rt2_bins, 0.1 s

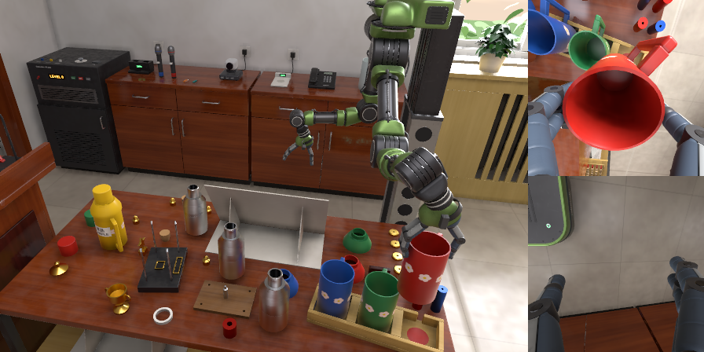R 392 -174 749, 21 3 -98, 97 14 21, 126, tips 0 -75 146, 12 74 147, -12 74 147. L -19 851 1099, 0 0 -100, -100 -5 0, 87, tips 0 50 145, 12 -54 147, -12 -53 147. Base. Camera 249 1633 1746, 15 -84 -52, -98 -18 1

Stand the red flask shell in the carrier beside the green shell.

0 128 128 128 128 128 128 0 128 128 128 128 128 128 128 128 128 120 126 114 129 129 141 109 128 128 128 128 128 128 128 128 128 128 128 128
